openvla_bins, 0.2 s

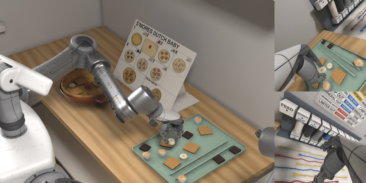R 449 272 1224, 1 82 57, 97 -15 20, 104, tips 9 -10 133, 25 112 135, 7 113 135, -11 113 131. L 127 177 1603, 2 82 57, -93 23 -29, 10, tips 16 -32 134, 17 -69 135, 7 -48 69, -11 -46 62. Base. Camera 1163, -1 -82 -57

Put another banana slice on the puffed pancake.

128 128 128 128 128 128 255 128 128 128 128 128 128 128 128 128 128 128 128 102 112 150 128 136 135 0 128 128 128 128 128 128 128 128 128 128 128 128 128 128 128
